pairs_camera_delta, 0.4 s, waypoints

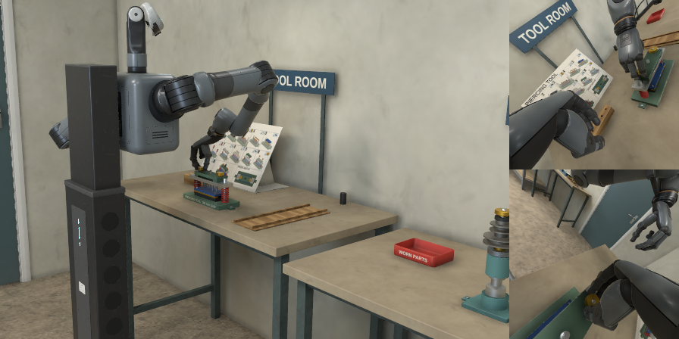R -210 -12 2323, -1 98 20, -85 -11 52, 19, tips 17 28 123, 25 63 124, 6 64 125, -13 40 59. L -376 -130 2470, -1 98 20, -98 3 -21, 18, tips 17 -29 124, 25 -64 125, 6 -64 125, -13 -40 67. Base. Camera 1393, 1 -98 -20

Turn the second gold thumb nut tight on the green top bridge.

R: position x=+1 y=-1 z=+1 rotation rx=+0.3 ry=+3.9 rz=+1.1 grip=-15 thumb thumb_x=+4 thumb_y=+36 thumb_z=-15 index index_x=-2 index_y=-18 index_z=-7 middle middle_x=+0 middle_y=-21 middle_z=-9 ring ring_x=+0 ring_y=+1 ring_z=-2 | L: position x=+0 y=+0 z=+1 rotation rx=+0.1 ry=-0.2 rz=+0.2 grip=-1 thumb thumb_x=+0 thumb_y=+1 thumb_z=+0 index index_x=+0 index_y=+1 index_z=+1 middle middle_x=+0 middle_y=+0 middle_z=+0 ring ring_x=+0 ring_y=+0 ring_z=+0 | base forward=+0 left=+0 turn_left=+0.0
